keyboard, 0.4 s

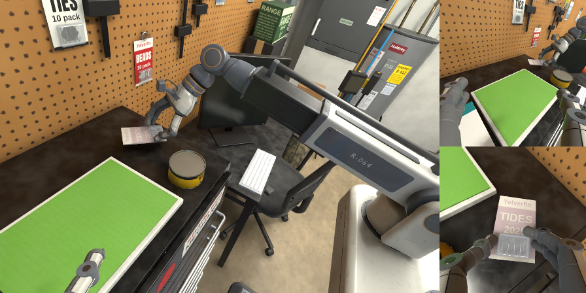R -100 398 499, -54 81 -22, -50 -10 86, 43, tips 0 -30 145, 12 23 144, -12 36 147. L -153 283 80, -30 33 90, 94 -5 33, 126, tips 0 75 145, 12 -74 147, -12 -74 147. Camera 771, 13 64 76, 98 -20 0

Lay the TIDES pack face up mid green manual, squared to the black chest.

R> a1 r3 s3 x15
